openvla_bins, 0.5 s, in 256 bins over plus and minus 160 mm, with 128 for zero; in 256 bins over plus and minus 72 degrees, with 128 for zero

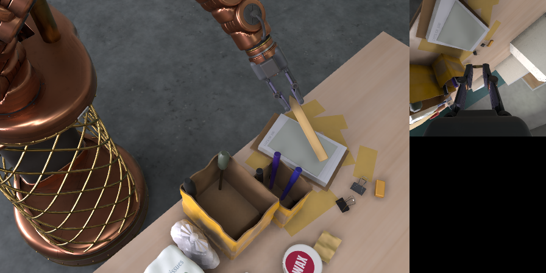R 202 -84 884, 55 75 36, 83 -46 -32, 21. Camera 889, 0 -52 -85

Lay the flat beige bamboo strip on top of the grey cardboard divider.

132 154 191 81 96 115 0
